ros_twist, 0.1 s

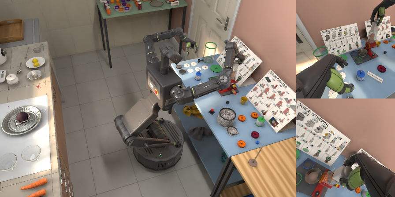R 615 -133 305, 0 1 -100, 98 -21 0, 31, tips 14 23 124, 23 69 125, 6 69 125, -10 43 56, -22 42 51. L 443 229 239, -10 -48 -87, -98 22 -1, 61, tips 15 -9 125, 24 -85 126, 6 -85 125, -10 -40 66, -21 -39 59. Base. Camera -753 -1244 1569, 32 62 -72, 89 -45 0

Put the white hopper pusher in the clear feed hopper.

right_twist: {linear: {x: 0.004, y: 0.001, z: -0.058}, angular: {x: 0.00, y: 0.00, z: 0.00}}
right_gripper: {position: 0.016}
right_thumb: {thumb_x: 0.000, thumb_y: 0.000, thumb_z: 0.000}
right_index: {index_x: 0.000, index_y: 0.000, index_z: 0.000}
right_middle: {middle_x: 0.000, middle_y: 0.000, middle_z: 0.000}
right_ring: {ring_x: 0.000, ring_y: 0.000, ring_z: 0.000}
right_little: {little_x: 0.000, little_y: 0.000, little_z: 0.000}
left_twist: {linear: {x: 0.000, y: 0.000, z: 0.000}, angular: {x: 0.00, y: 0.00, z: 0.00}}
left_gripper: {position: 0.061}
left_thumb: {thumb_x: 0.000, thumb_y: 0.000, thumb_z: 0.000}
left_index: {index_x: 0.000, index_y: 0.000, index_z: 0.000}
left_middle: {middle_x: 0.000, middle_y: 0.000, middle_z: 0.000}
left_ring: {ring_x: 0.000, ring_y: 0.000, ring_z: 0.000}
left_little: {little_x: 0.000, little_y: 0.000, little_z: 0.000}
cmd_vel: {linear: {x: 0.000, y: 0.000}, angular: {z: 0.00}}
